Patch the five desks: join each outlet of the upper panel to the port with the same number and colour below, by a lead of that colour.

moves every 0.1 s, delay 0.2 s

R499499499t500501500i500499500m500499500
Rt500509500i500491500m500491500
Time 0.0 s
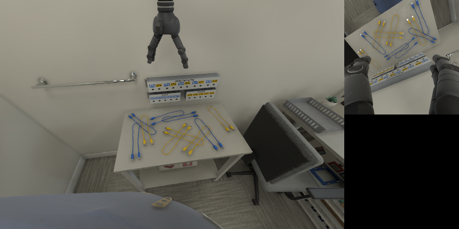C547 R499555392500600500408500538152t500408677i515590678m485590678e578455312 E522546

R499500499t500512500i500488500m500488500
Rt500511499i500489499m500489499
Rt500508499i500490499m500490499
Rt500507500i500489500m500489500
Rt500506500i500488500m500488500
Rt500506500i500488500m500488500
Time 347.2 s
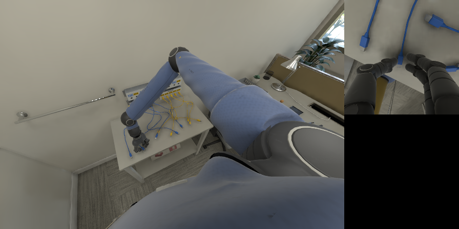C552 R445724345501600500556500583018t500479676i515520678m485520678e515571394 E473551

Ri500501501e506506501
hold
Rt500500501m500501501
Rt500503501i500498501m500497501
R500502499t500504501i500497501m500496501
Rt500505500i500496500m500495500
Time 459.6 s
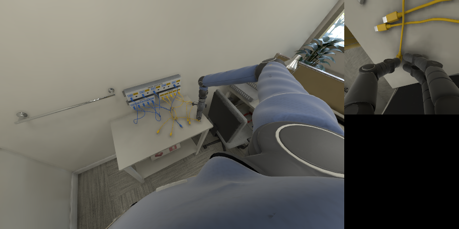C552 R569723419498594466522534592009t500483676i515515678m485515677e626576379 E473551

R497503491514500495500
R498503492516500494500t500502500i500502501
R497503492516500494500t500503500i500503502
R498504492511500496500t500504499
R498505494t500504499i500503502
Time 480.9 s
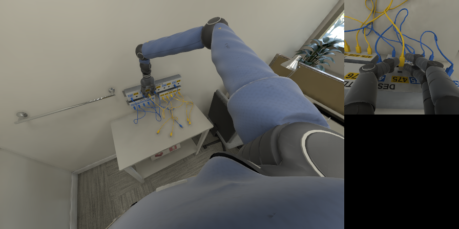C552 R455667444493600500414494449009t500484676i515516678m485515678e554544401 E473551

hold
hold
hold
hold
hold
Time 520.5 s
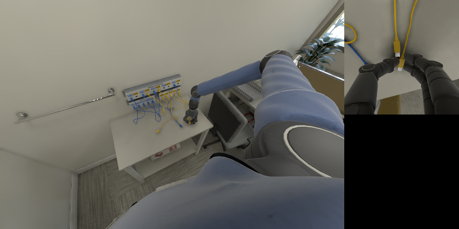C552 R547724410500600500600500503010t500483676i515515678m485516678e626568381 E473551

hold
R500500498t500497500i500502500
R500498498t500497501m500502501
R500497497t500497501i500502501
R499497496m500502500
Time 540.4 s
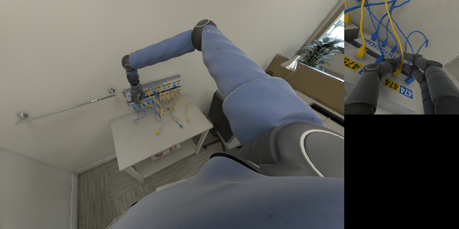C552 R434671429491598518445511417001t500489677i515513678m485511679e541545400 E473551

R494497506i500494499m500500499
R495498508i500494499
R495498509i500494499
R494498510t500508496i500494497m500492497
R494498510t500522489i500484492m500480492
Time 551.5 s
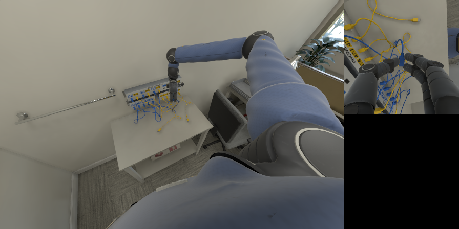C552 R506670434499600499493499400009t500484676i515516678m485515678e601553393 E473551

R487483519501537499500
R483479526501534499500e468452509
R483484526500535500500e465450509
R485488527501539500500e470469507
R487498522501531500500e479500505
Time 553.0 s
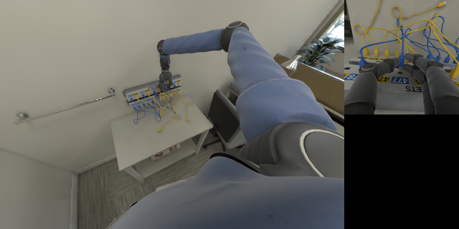C552 R491668460499600500412499452009t500484676i515516678m485515677e576547399 E473551

R499499498500501500500
R498499499
R498498501
R497497503
R497498504
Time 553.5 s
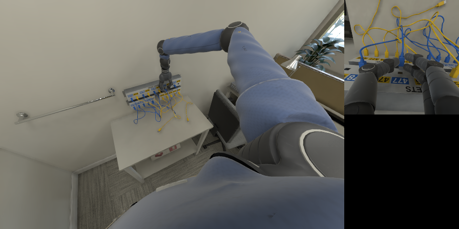C552 R490668461499600500412499453009t500484676i515516678m485515677e575547399 E473551

R497498504
R497498505500499500500
R497498505500497500500
R498498505500495500500
R498498504501495500500
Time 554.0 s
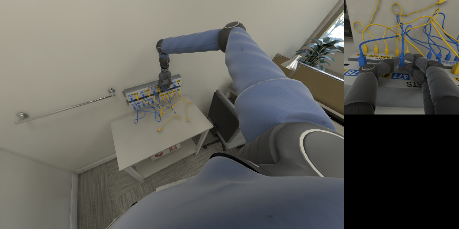C552 R489668464499600500413499451009t500484676i515516678m485515677e572547400 E473551

R498498503
hold
hold
Rt500507497i500493497m500494497
Rt500499500i500499500m500499500
Rt500498500i500501500m500501500
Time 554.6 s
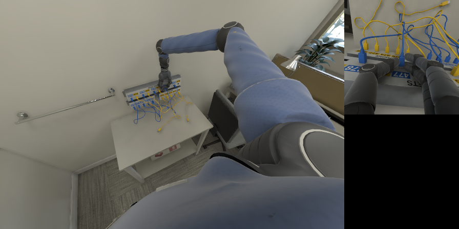C552 R489668465499600500416499446009t500484676i515516678m485515677e571547400 E473551

Rt500498500i500503500m500503500
hold
Rt500499500
R498498500
R498498499m500502501
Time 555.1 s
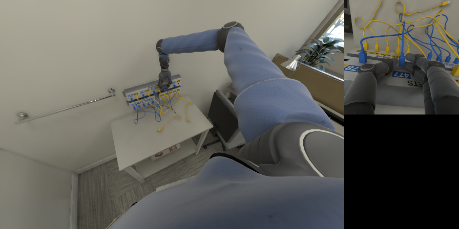C552 R489668465499600500416499446014t500481676i515519678m485517677e571547400 E473551

R499499496501497500500m500502501
R501500494504492500500
R503500491506488500500m500502501e513496498
R506500489507485501500m500501500e518495497
R507500489508483501500t500499500
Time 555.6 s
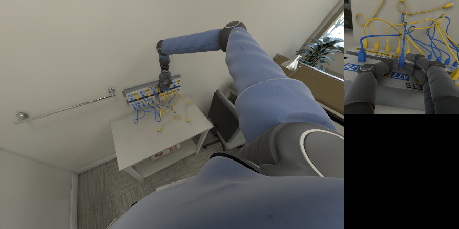C552 R490669463499600505422502438016t500480676i515519678m485519678e575546399 E473551

R507501489508482502500
R506502490507484502500i500501500
R505502491506485502500t500499500
R503501493505489502500
hold
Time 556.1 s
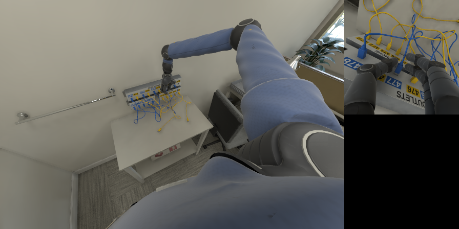C552 R493671459493598517444510418018t500479676i515520678m485520678e588544397 E473551

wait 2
R499498498
hold
R500498498
hold
R500498498
hold
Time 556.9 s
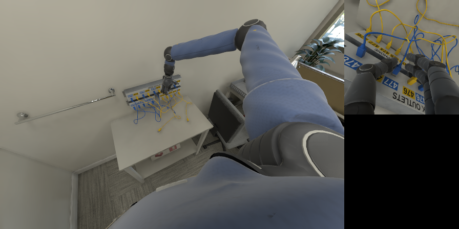C552 R493671459491598518447511416018t500479676i515520678m485520678e591544396 E473551

R500498498
hold
Rt500503500i500496500m500496500
R500499498500501500500t500504500
R501499498500502500500t500504500i500495500m500495500
Rt500504500i500495500m500495500
Rt500504500i500495500m500495500
Rt500504500i500495500m500495500
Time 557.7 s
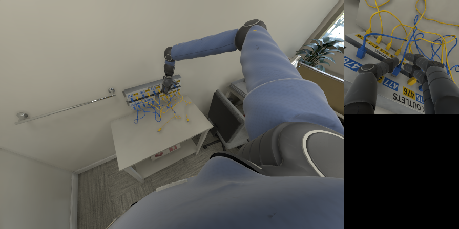C552 R494671458491598518445511417009t500483676i515516678m485515678e591544396 E473551

Rt500504500i500494499m500495500
R497496499t500504500i500494499m500495500
R494494500t500499500i500494499m500495500
R493495502t500499500i500494500m500500499
R493497506i500493499m500500499
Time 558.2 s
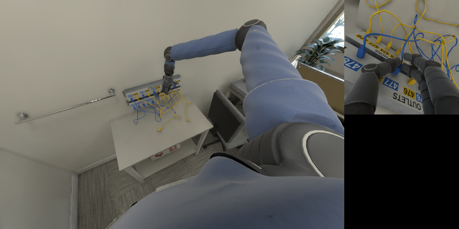C552 R493670458491598518445511417001t500487677i515512679m485509679e590544396 E473551

R494498508i500493499
R494497509t500506498i500493497m500494498
R494497510t500520490i500482491m500482492
R494498509t500532482i500473485m500471486
R493498508t500534479i500471483m500467483
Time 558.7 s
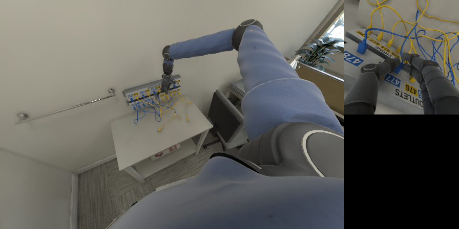C552 R491670462491598518446510417000t500488676i515508679m485513679e587545397 E473551

R493499507t500532480
Ri500475486
R492500506i500476486
Rt500530481e492500502
hold
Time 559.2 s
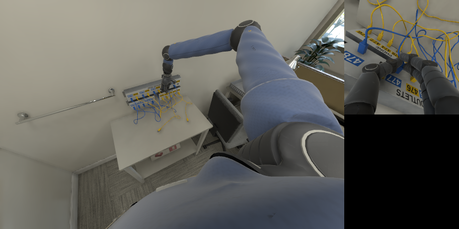C551 R491671463491598517445510417000t500491674i515503676m485514679e585545399 E473551

hold
hold
R495499503
R497497500t500520488i500486492m500476489
R499494498t500500498i500505499m500494496
R501489495t500486502i500518502m500508499
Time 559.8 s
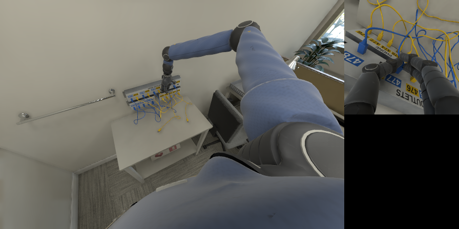C551 R491672462491598518445510417000t500492674i515503676m485513679e586546398 E473551

R502480492t500484503i500521503m500510500
R504471488t500484503i500518502m500511501
R510471480t500493501i500508500m500505500
R516476474500497500500t500499500i500501500m500501500
R520489474499486499500i500498500e526493491
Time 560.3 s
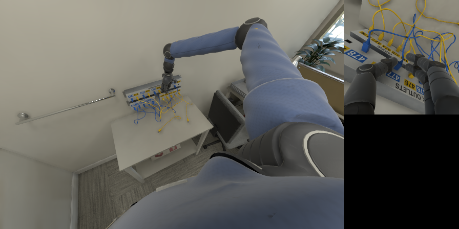C552 R494664457491598519445511417026t500475677i515524678m485523678e594541394 E473551

R523501479498474498500e525497491
R527513480497467498500t500501500i500498500e524501491
R530518479497466498500i500499500
R527517480498465498500
R523514482498463497500
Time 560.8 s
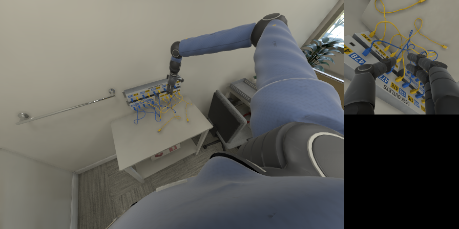C552 R506664446487598512481510402024t500476677i515523678m485523678e608539390 E473551

R522514483499462497500e506499497
R523515483499462497500
R525517481499463496500
R526518481500462496500e509512497
R526518481501462497500e510513496
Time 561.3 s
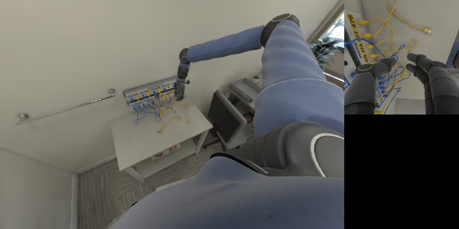C552 R519673437488599501548506412024t500476677i515523678m485523678e614539387 E473551

R525518481501462497500e510510496
R522516483502462497500e509514496
R520515484502463497500e509513496
R521519482502465497500e513518494
R522523482502467498500e514519493
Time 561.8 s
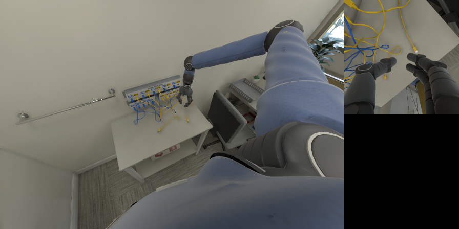C552 R532683428496600497593503464024t500476677i515523678m485523678e620545384 E473551

R521528484502469498500e511519495
R514529489503471499500
R508531492502481499500
R504530495501491500500e499523500
R502531497e498526500
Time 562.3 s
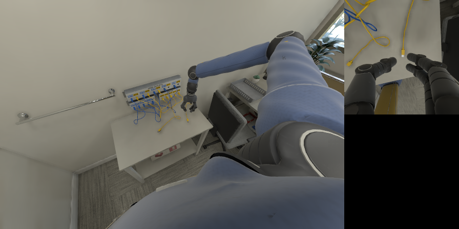C552 R542697421500600500598500520024t500476677i515523678m485523678e624553383 E473551

R502531498e494522502
R500527499e491514504
R499523498e491512504
R499513498e495509502
Re499505500
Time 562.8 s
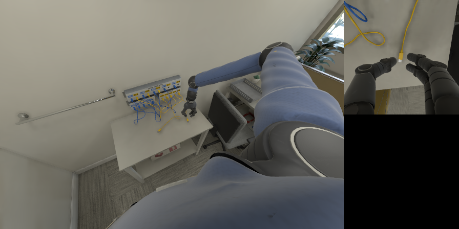C552 R543714421500600500597500524024t500476677i515523678m485523678e620562384 E473551

hold
hold
R501507496
R502516495t500503499i500497499m500498499
R502519495t500502500i500498500m500498500
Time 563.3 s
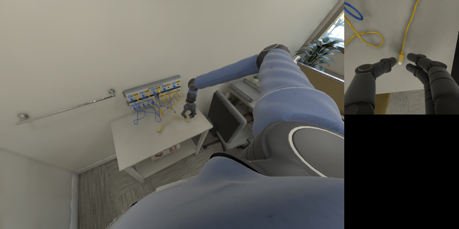C552 R543717421500600500597500524024t500476677i515523678m485523678e620564384 E473551

R500516497t500503499i500498499
R500514498t500505498i500496499m500496499
R500512498t500501500i500499500m500499500
R499506498t500499501i500501501
R499502498m500502501
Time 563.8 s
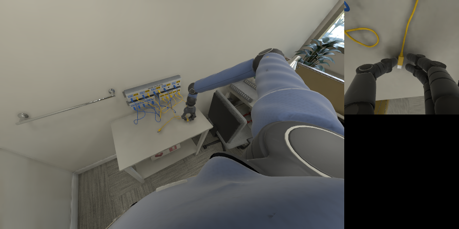C552 R544726419500600500597500524016t500480675i515519677m485520677e618569384 E473551

Rt500497501m500502501
Rt500496501
Rt500501501i500498501m500498501
R500502498t500502501i500497501m500497501
R500501498
Rt500504500i500496500m500496500
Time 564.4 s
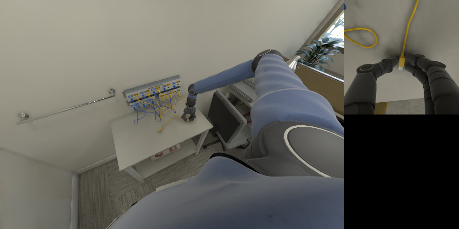C552 R544727420500600500597500524015t500481676i515518678m485519678e618569385 E473551

Rt500504500i500495500m500495500
Rt500499500i500499500m500495500
Rt500502499i500499499m500499499
Rt500506497i500497498m500497498
Rt500509497i500494498m500496498
R500501498t500511496i500492497m500493497
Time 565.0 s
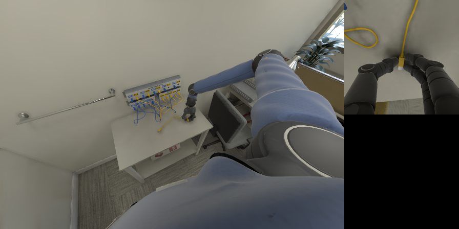C552 R544727420500600500597500524012t500481676i515517678m485515678e618569385 E473551

R500496498t500515494i500488496m500489496
R500491498t500516494i500487496m500488496
R499486499t500513495i500489496m500490496
R499485499t500510496i500491497m500492497
R500489499
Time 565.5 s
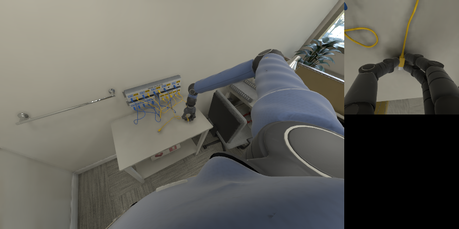C552 R544725419500600500597500524009t500484676i515516678m485515677e619567384 E473551

hold
hold
R499499499
hold
hold
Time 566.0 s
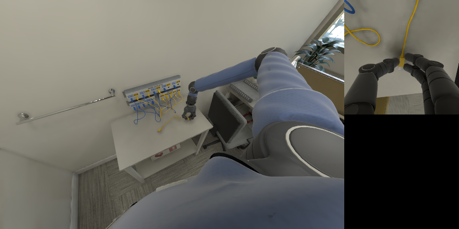C552 R544722419500600500597500524009t500484676i515516678m485515677e620566384 E473551

R500493498
R500488498
R499483499
R499478499
R499470499e506485498
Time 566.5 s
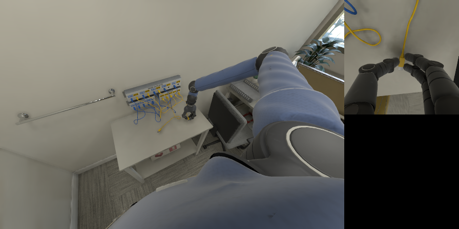C552 R544719419500600500597500524009t500484676i515516678m485515677e622565383 E473551

R499462499
R499458500
R498459501499503500500t500512495i500490496m500491497
R494464504499514500500t500514494i500488495m500490496
R490467507500526499500t500515494i500487495m500488496
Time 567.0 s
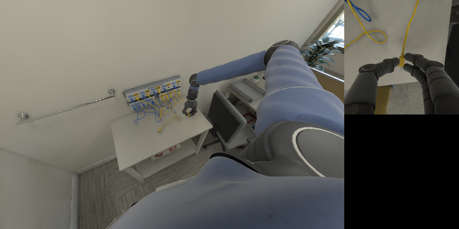C552 R543702419500600501597500523009t500484676i515516678m485515677e627556380 E473551

R485471513500533499500e489493507
R480472518499535500500m500488495e485493510
R481477517499537500500e485497509
R485483512500538499500e487501508
R486484512500539499500e487501507
